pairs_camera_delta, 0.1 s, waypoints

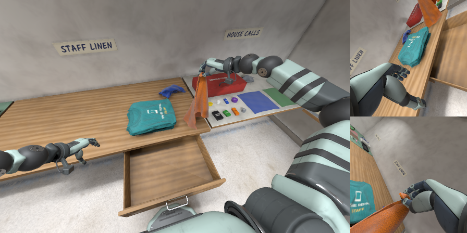R 134 -206 588, -42 32 85, -66 -75 -5, 0, tips 15 39 102, 22 48 105, 3 48 105, -10 44 102. L -374 164 530, 0 66 75, -23 73 -64, 71, tips 12 2 104, 18 -81 106, 3 -81 105, -11 -81 102. Base. Head -15 48. Camera 1529, 0 -67 -75

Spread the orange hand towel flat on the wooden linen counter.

R: position x=-7 y=-32 z=-48 rotation rx=+3.0 ry=-2.8 rz=+2.5 thumb thumb_x=+1 thumb_y=+19 thumb_z=-10 index index_x=-5 index_y=-15 index_z=-7 middle middle_x=+0 middle_y=-7 middle_z=-3 ring ring_x=+0 ring_y=+1 ring_z=+0 | L: position x=+0 y=+0 z=+1 rotation rx=+0.0 ry=+0.4 rz=+0.5 grip=-1 thumb thumb_x=+0 thumb_y=+0 thumb_z=+0 index index_x=+0 index_y=+0 index_z=+0 middle middle_x=+0 middle_y=+0 middle_z=+0 ring ring_x=+0 ring_y=+0 ring_z=+0 | base forward=-1 left=+0 turn_left=+0.0 | head pan=+0.0 tilt=-0.2
